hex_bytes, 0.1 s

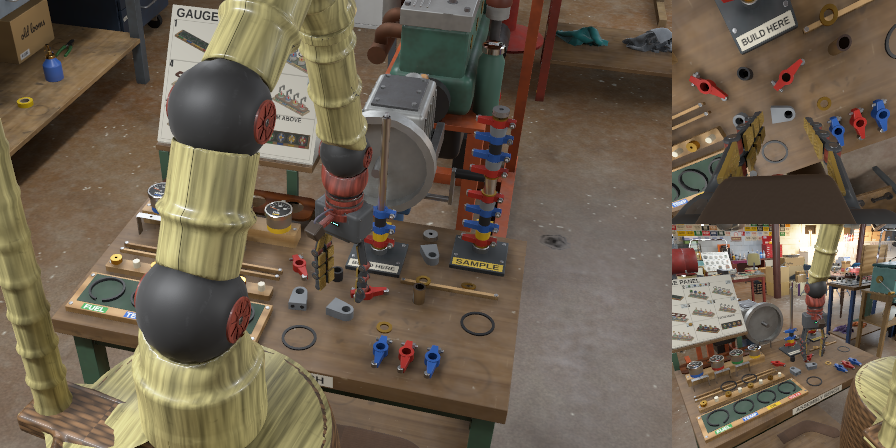R 26 950 1129, 0 100 0, 82 0 -58, 64. Camera 1806, 1 59 81, 100 -2 0

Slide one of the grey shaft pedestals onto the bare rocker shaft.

80380486B7FF8027C6833
